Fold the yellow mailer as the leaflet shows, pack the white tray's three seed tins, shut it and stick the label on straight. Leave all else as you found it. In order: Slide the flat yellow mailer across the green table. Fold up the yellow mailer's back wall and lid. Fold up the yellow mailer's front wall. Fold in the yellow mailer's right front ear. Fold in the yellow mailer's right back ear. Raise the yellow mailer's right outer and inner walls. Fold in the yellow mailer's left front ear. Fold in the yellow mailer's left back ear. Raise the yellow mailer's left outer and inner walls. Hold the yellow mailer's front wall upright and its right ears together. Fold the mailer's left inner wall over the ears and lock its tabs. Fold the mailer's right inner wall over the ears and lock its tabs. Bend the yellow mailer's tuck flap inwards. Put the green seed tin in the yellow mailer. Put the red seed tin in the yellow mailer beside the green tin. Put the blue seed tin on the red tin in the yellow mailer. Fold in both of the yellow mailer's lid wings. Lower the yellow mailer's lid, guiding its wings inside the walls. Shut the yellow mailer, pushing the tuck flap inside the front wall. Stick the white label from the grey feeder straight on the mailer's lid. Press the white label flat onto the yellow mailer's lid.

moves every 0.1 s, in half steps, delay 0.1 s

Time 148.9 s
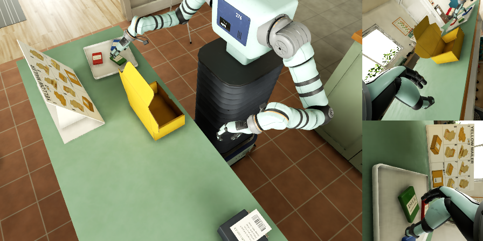C555 R411727516458584536435501424069t513499604i518580605m503580605e496704566 L539697369479598500598521500031t513483604i518439606m503439605e629694393

R494530490
R499530498
R500518500
hold
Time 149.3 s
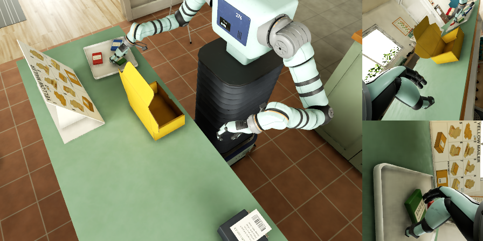C555 R410733514459584535435500424069t513499604i517580605m503580605e496705564 L539697369479598500598521500031t513483604i518439606m503439605e629694393

hold
Rt500503500i501496500m500497500
Rt500509500i501490500m500492500
Rt500512500i501487500m500488500
Rt500512500i501486501m500488500
